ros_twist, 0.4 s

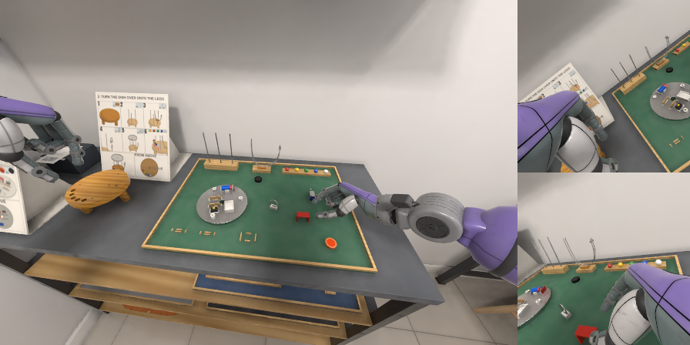R 488 -162 59, 3 77 -64, 100 -2 3, 17, tips 15 25 124, 15 69 125, 7 44 74, -10 40 66. L 421 332 250, 1 0 -100, -99 15 -1, 16, tips 15 -25 124, 15 -69 126, 7 -44 74, -10 -40 66. Base. Head 0 39. Camera 186 0 426, 78 0 -63, 0 -100 0

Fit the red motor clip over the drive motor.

right_twist: {linear: {x: 0.048, y: -0.022, z: 0.000}, angular: {x: -0.44, y: -0.34, z: 0.79}}
right_gripper: {position: 0.017}
right_thumb: {thumb_x: 0.000, thumb_y: 0.000, thumb_z: 0.000}
right_index: {index_x: 0.000, index_y: 0.000, index_z: 0.000}
right_middle: {middle_x: 0.000, middle_y: 0.000, middle_z: 0.000}
right_ring: {ring_x: 0.000, ring_y: 0.000, ring_z: 0.000}
left_twist: {linear: {x: 0.000, y: 0.000, z: 0.000}, angular: {x: 0.00, y: 0.00, z: 0.00}}
left_gripper: {position: 0.017}
left_thumb: {thumb_x: 0.000, thumb_y: 0.000, thumb_z: 0.000}
left_index: {index_x: 0.000, index_y: 0.000, index_z: 0.000}
left_middle: {middle_x: 0.000, middle_y: 0.000, middle_z: 0.000}
left_ring: {ring_x: 0.000, ring_y: 0.000, ring_z: 0.000}
cmd_vel: {linear: {x: 0.000, y: 0.000}, angular: {z: 0.000}}
head: {pan: 0.00, tilt: 0.00}
